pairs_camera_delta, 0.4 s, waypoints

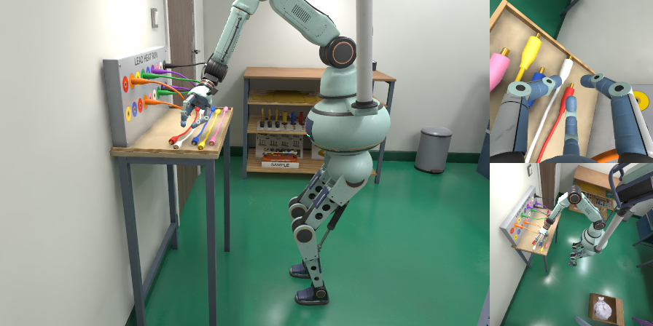R -204 -146 1324, -37 83 -42, -91 -41 -1, 32, tips 0 -24 146, 21 12 147, -21 12 147. Base. Camera 1245, 1 -93 -36

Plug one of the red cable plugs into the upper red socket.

position x=-34 y=+18 z=+31 rotation rx=+0.0 ry=+0.1 rz=+0.1 grip=+1 thumb thumb_x=+0 thumb_y=+0 thumb_z=+1 index index_x=+0 index_y=+0 index_z=+0 middle middle_x=+0 middle_y=+0 middle_z=+0 | base forward=+0 left=+0 turn_left=+0.0
